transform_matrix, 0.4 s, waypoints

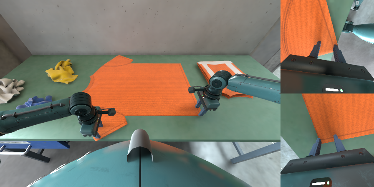R 435 -317 819, -1 0 -100, 100 -1 -1, 42. L 320 191 817, 0 0 -100, -100 1 0, 42. Base. Head 0 48. Camera 108 0 1312, 67 0 -74, 0 -100 0
right matrix: 0.011 1.000 -0.008 0.435 1.000 -0.011 -0.005 -0.317 -0.005 -0.008 -1.000 0.819; gripper: 0.042
left matrix: -0.007 -1.000 0.001 0.320 -1.000 0.007 0.001 0.191 -0.001 -0.001 -1.000 0.817; gripper: 0.042
base: 0.000 0.000 0.000
head: -0.001 0.838

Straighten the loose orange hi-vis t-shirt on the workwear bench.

right matrix: 0.020 1.000 0.001 0.435 1.000 -0.020 0.001 -0.317 0.001 0.001 -1.000 0.812
left matrix: -0.007 -1.000 0.011 0.320 -1.000 0.007 -0.005 0.191 0.005 -0.011 -1.000 0.812
